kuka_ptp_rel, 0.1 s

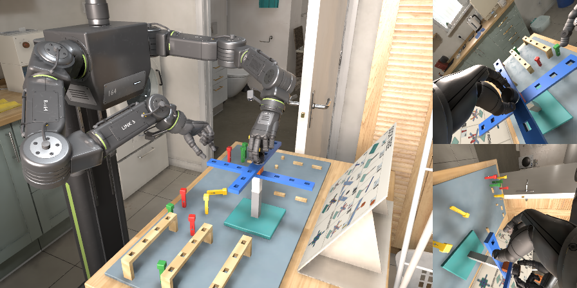R joints 51 46 -74 134 28 -56 -11, 432 -35 1036, 65 -2 -76, 3 100 0, 28, tips 12 11 104, 13 67 105, 6 37 62, -8 34 55, -18 33 50. L joints 86 12 -94 57 118 -60 -55, 588 -38 1061, 0 2 -100, 2 100 2, 29, tips 11 -18 104, 20 -60 106, 6 -60 105, -8 -35 47, -18 -35 43. Torso joints 832. Base. Camera 860 -811 1476, -41 80 -43, 89 45 -2

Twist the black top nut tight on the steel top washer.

R: PTP_REL {A1 0.00, A2 0.03, A3 0.00, A4 -0.04, A5 0.03, A6 0.07, A7 -0.03}
R: GRIP(27.5)
L: PTP_REL {A1 4.00, A2 0.19, A3 -5.86, A4 4.96, A5 -7.63, A6 5.70, A7 19.42}
L: GRIP(31.4)
L: SET_middle({middle_x 0.0, middle_y -0.9, middle_z 0.0})
